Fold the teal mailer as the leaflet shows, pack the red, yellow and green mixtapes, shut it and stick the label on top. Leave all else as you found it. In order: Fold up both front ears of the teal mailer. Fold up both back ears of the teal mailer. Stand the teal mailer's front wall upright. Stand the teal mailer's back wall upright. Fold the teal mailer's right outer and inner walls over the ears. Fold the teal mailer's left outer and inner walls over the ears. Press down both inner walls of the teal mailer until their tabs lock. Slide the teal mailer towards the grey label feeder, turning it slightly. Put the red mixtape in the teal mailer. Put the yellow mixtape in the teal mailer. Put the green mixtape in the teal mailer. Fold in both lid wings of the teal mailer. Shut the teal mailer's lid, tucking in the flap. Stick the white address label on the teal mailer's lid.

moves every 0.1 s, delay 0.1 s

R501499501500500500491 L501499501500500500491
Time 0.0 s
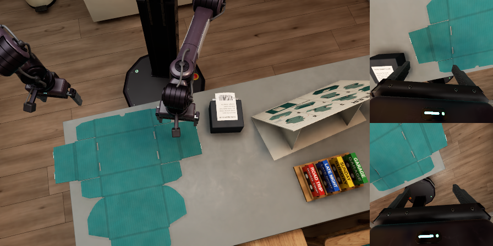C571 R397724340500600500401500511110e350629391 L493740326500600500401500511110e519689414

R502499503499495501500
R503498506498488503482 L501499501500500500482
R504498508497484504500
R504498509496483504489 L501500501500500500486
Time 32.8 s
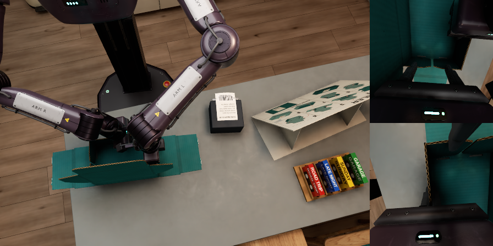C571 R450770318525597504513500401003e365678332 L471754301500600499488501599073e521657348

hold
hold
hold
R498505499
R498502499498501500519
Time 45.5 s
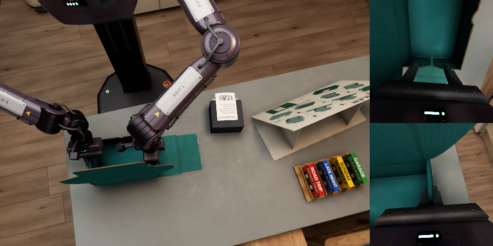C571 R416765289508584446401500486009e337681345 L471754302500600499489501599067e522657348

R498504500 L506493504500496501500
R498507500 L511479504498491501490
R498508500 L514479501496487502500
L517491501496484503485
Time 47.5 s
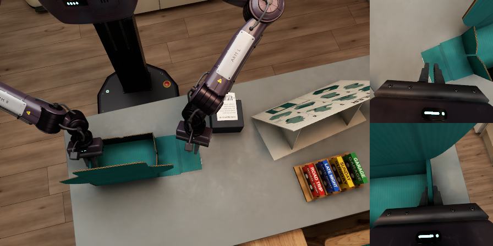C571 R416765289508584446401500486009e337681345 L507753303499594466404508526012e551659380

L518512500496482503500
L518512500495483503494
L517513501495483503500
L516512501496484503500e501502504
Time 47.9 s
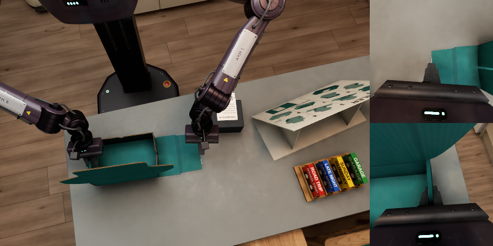C571 R416765289508584446401500486009e337681345 L515759303504592460400504499000e553661385

L510507500498491501500
L503501499499497500500
hold
hold
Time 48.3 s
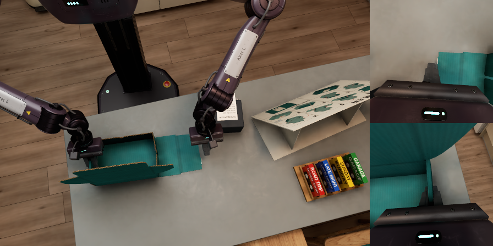C571 R416765289508584446401500486009e337681345 L519761303507591458401502486000e553661386

L498516501
L497530502500499500500
L496527501
L496515500
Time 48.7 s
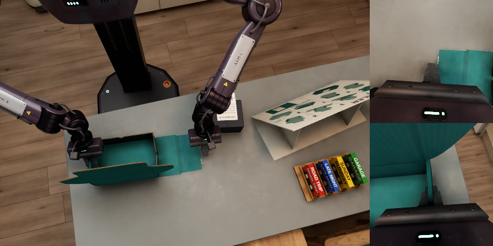C571 R416765289508584446401500486009e337681345 L518769304508591459401502485000e552665385

L493506500
L491503500
L487503499
L485503499
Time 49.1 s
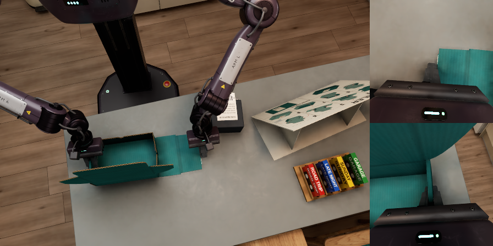C571 R416765289508583445401500486009e337681345 L517771303509590458401503484000e551667383

hold
hold
L492499499500501503500
L492495499
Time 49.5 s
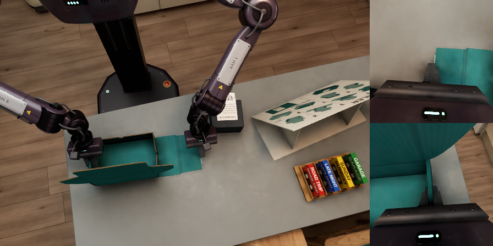C571 R416765289508583445401500486009e337681345 L516771303509590458401503485000e550667383

L491490498500501503500
L490487498
L489485499
R499507501 L487484499
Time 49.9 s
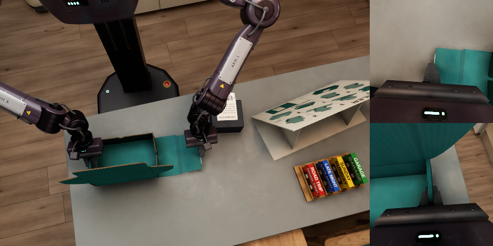C571 R416765289507583445401500487009e336681345 L515768303508591459401502485000e551666383

L486484498
L484485498e500494495
L482486498499501503500
L480487498499501504500
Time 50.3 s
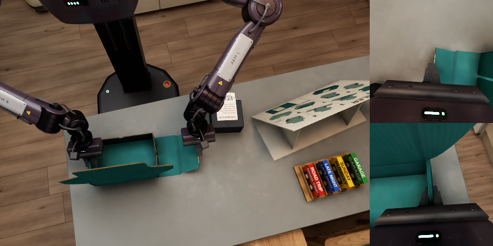C571 R416765289507583445401500487009e336681345 L512761303508591458401502485000e551664383

L477487497499501506500
L474488497499501508500
L472491496499501511500
L474496497499501514500
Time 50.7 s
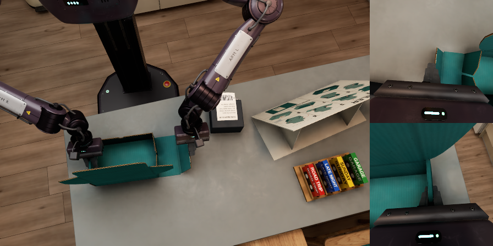C571 R416765289507583445401500487009e336681345 L504755301500590457401493485000e552663383

L483513498503501515500
L491531499508502514500
L495538498508503511500
L496534500507503508500
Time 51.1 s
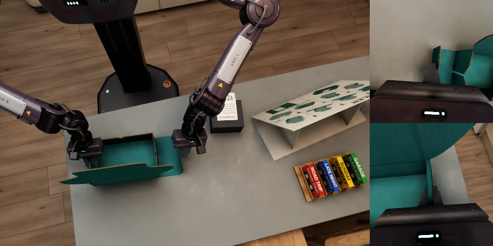C571 R416765289507583445401500487009e337681345 L498762300481591463404474486000e550665382

L497521500504502506500
L497505500501500504516
L496492500499500504500e503495501
L495483500499500506532
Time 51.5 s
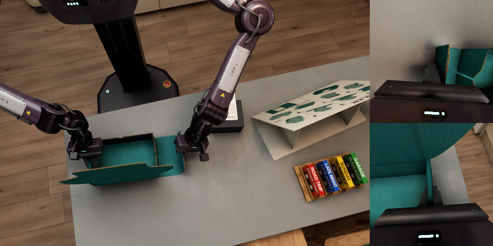C571 R416765289507583445401500487009e336681345 L497769300473591468407467486000e548670380

L494479500498500508500
L493478500496499508540
L486478499495499509529
L481479498495499509500
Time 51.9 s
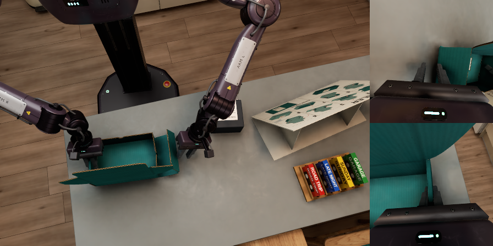C571 R416765289507583445401500486009e336681345 L496761300464586464411457487035e551666384

L478483497495498508500
L475485497495498507500
L471487496496498504500
L469490496496498502500
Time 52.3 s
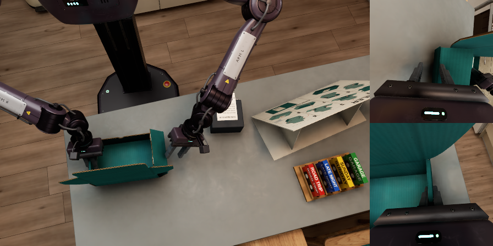C571 R416765289507583445401500487009e336681345 L487754299455578457417446488042e552666387

L472494496497498498500
L475497496498499494500e491504484
L477498496499499492500e489503480
L477500496500499492500
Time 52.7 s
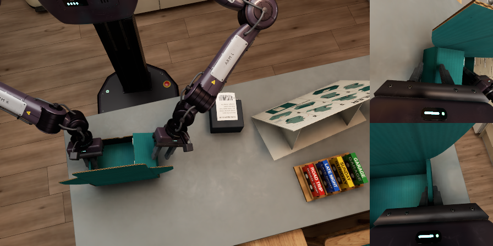C571 R416765289507583445401500487009e337681345 L476751297461579453414450488042e550668383

L483507498501500488500
L492513499502500485500
L497516500503500483500
L499517501502500483500
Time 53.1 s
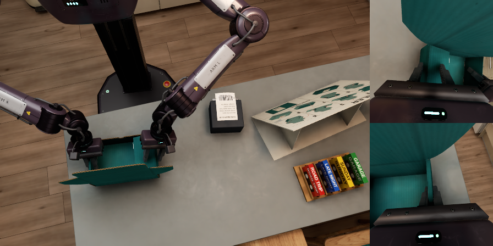C571 R416765289507583445401500487009e337681345 L469755296476585454407467487043e544671374

L500518501500499483500
L500518501498499484495
L499516501494499485500e483508487
L500514501491499487483e487506491
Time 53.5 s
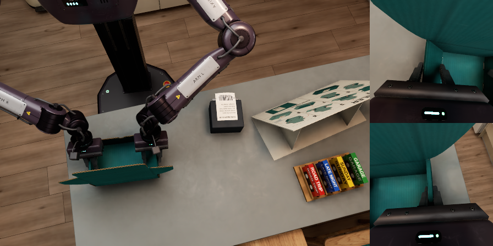C571 R416765289507583445401500487009e337681345 L469762296498588452401490486043e535675366

L501507501494499492500
L503502501498500496473
L502500501
L500500501
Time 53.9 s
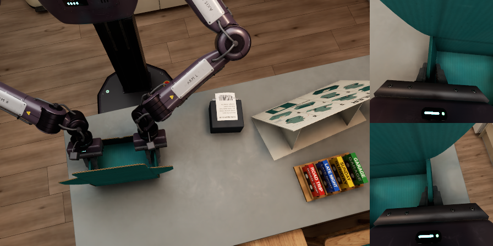C571 R416765289507583445401500487009e337681345 L471765296508584446401500486019e532676364

L502500501
L504500502
L504500501
L504500501
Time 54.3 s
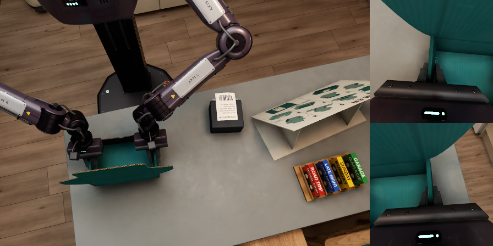C571 R416765289508583445401500487009e337681345 L471765296507584446401500486017e534676365

L503500501501499499490
L503500500
L503500500500500500500
hold
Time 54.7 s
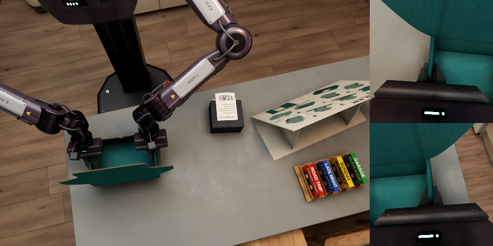C571 R416765289508583445401500486009e337681345 L472765297508584446401500486014e533676365

R499506502501500500515 L501500500500500499512
hold
hold
hold
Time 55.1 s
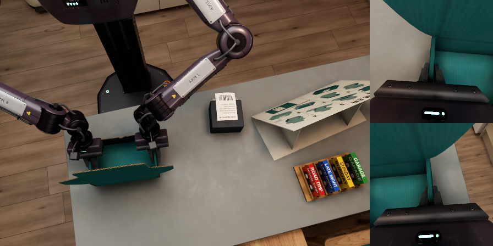C571 R416765289508583445401500486009e337681345 L472765297508584446401500486020e534676365

L500500500500499500500
hold
R498502500500500501504 L501499501500500500504
R496498499500500502500 L504499501500500498500
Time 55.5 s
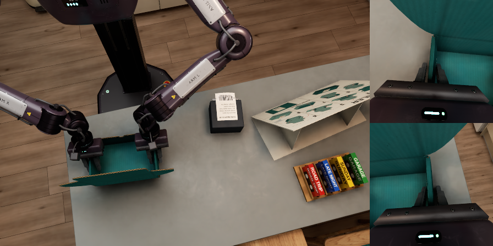C571 R416766289508584446401500486028e337681345 L472765296508584446401500485028e534676365

R495495498499499504500 L506500501500500496500
R493497497 L507502502500500496500
R494501499499500502500 L506504503500500497500
R494505500499501503500 L506506503
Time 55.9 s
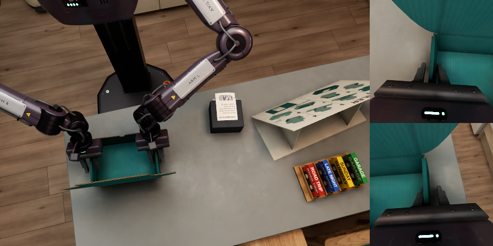C571 R414765288505584446401497485029e337681345 L474765296511584446401504486028e533676365

R495507501 L504509503501500498500
R495510501500500503500 L504511504501500497500
R495513502500500504500 L503514504501500496500
R494515503 L503516505e492504495
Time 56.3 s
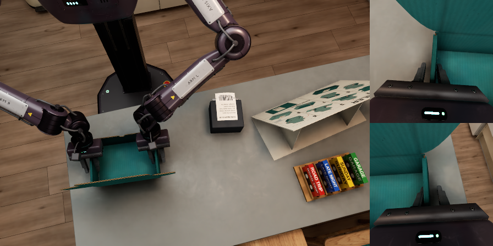C571 R414766288504584446401495485029e338681345 L475766297513583447401506486028e533676365

R494517504499500504500e506502497 L502517505500500497500
R494519504 L501518505
R494519504 L501519506
R494519504499501503500 L502518505498501499500
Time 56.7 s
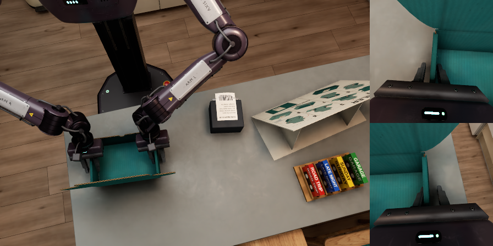C571 R414767288503584446401494485029e339681344 L475767297514585449401508485028e531677363

R494519504498501502500 L502518505
L502518505497500499500
R494518503497500502500
R494518503497500501500 L502517504496501499500
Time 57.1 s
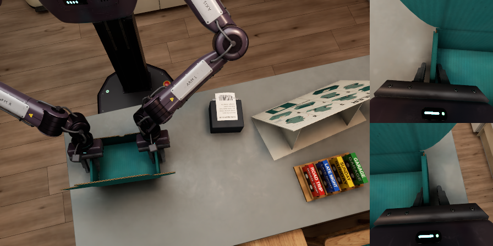C571 R414768289504585448401495485028e339682344 L475768297512586450401506485028e531677364

L502517504495501499500
hold
L503517504
hold
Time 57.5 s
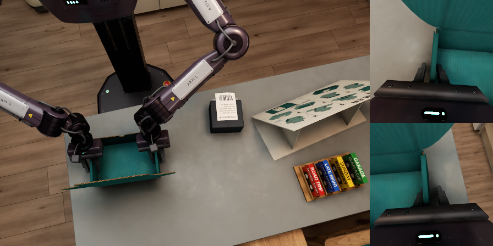C571 R414768289504586449401496486028e339682344 L474768297511586450401504485028e532677364

hold
hold
R496504500495499501500 L502505501496501498500
R497494497 L501494499496501499500
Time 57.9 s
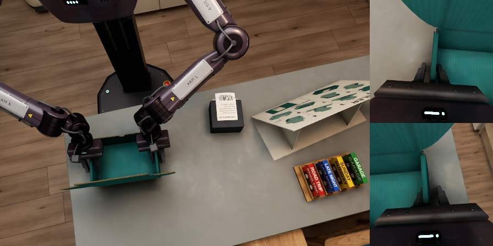C571 R414768289504586449401497486028e339682344 L474768297511586450401504485028e532677364

R499490495495499500500 L503491496
R500490494 L504492495
R500494498 L503494499
R498499500498500501500 L503498502498500499500
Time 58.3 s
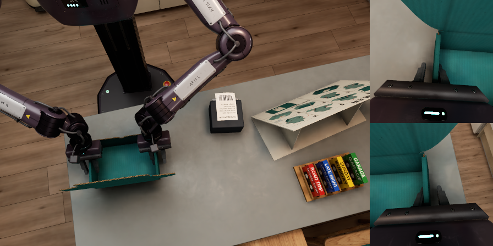C571 R414765287505585447401496485028e337681345 L476765296512585448401505485028e533676365

L502502502
R497504500 L502504501
R497506501 L502506501500500499500
R497508502499500502500 L502507502500500498500
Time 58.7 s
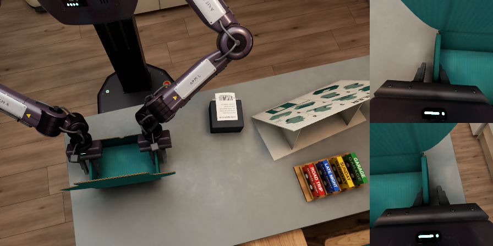C571 R414766287505584446401496485029e337681345 L476766296512584447401505485029e534676365

R498509502499500503500 L503510503500500497500e494501495
R498512503500501503500 L502513504500500497500
R497514504500500503500 L502515505500500496500
R498517505499500504500e508503496 L502517506
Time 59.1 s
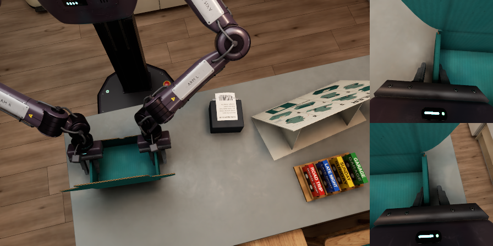C571 R414767287503584446401494485029e339681344 L476767296513584447401506485029e532676364

R498519506 L501518507500500497500
R498520506 L501520507
R498520506499501502500 L501520507
L501519507499500498500
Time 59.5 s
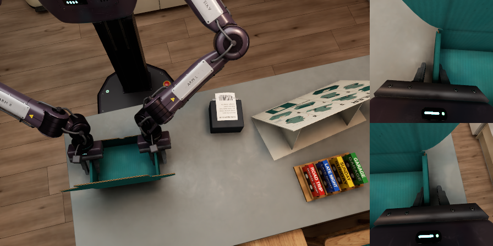C571 R414767287503585447401494485028e340681343 L476768296513585448401506486028e532676364

R498519505497500502500 L502519506498500498500
R498519505497500501500 L502519506497500498500
R497519504496500501500 L502518505496500498500
R497518504496500501500 L502518505
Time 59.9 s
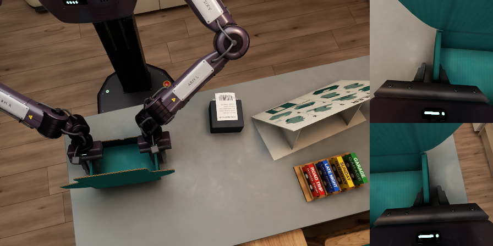C571 R414768287504586449401496485028e340682344 L476768296511586450401504485028e532677364

hold
hold
R501509498495500500500 L498509499495500499500
R505501494496500499488 L495501493495500501488
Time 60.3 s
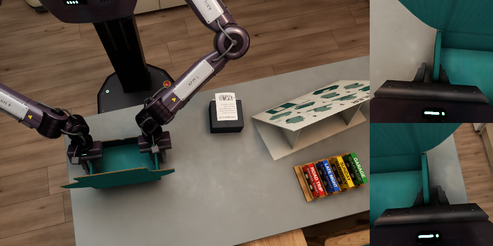C571 R414768287505586449401497485028e339682344 L476768296511586450401504485028e532677364

R507498493496500497500 L494498492495500502500
R507497494496500497480 L494497493495500502480
R504498499497500498500 L495498498
hold
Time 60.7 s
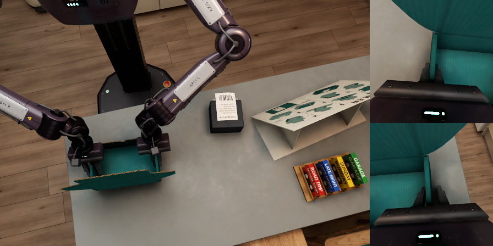C571 R417767285508585448401500485028e339682344 L474767294508585448401500485009e533676365

hold
L499499501498500500497
hold
hold
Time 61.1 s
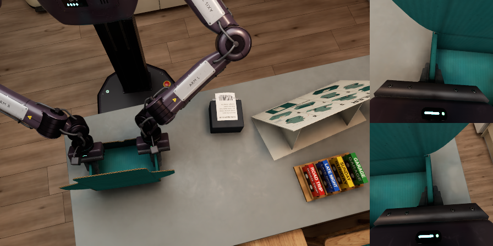C571 R417767285508584446401500485010e338681344 L473767294508584446401500485009e533676365

hold
R500501499500500500497 L499500499
R501501492500501500500 L499500490499501500500e493498492
R501501485500502500500 L500500482
R501501488 L500500486499501500500
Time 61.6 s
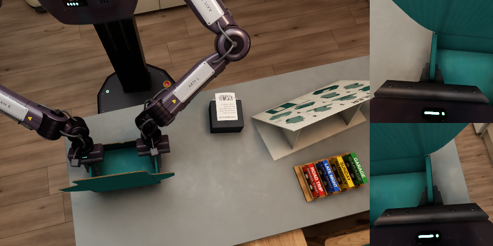C571 R417767283507584446401500486009e339681344 L474767291507584446401500486009e532675363

L499500495
hold
R500500501
hold
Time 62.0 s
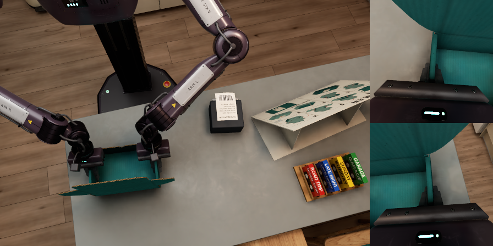C571 R417767281507584446401500487009e341682343 L474767288507584447401500487009e531675362

B498505496
B495513489
L500500502499500500500 B492523481
B489532475
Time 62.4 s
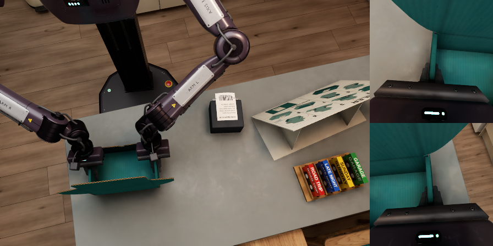C571 R416767282506584446401500489009e342681345 L473767288506584446401500489009e532675362

B486540469
B484547463
B483552458
B482557454
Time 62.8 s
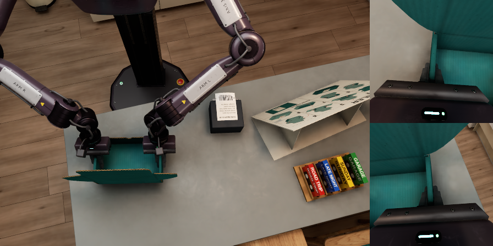C571 R420767293500584446400500500009e351682362 L478767293500584446400500499009e543675360

B481560452
B480563450
B480563450
B480562451
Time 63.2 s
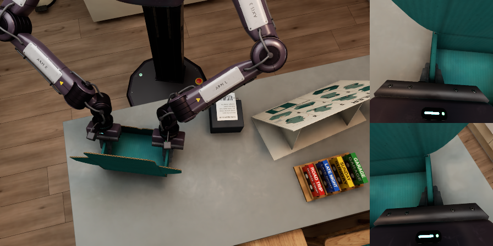C571 R427767307492584446401500515009e369682385 L484767299492584447401500515009e557675355

B481559453
B483555455
B484550459
B485544465
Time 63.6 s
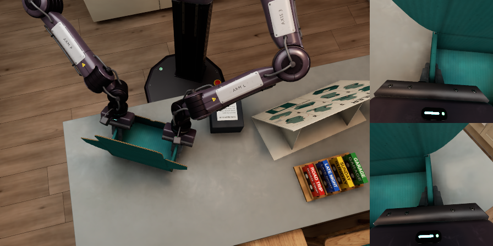C571 R436767319484584448404500529009e389682405 L491767303484584448404500529009e571675347

B488537471
B491528477
B493519484
B496510492
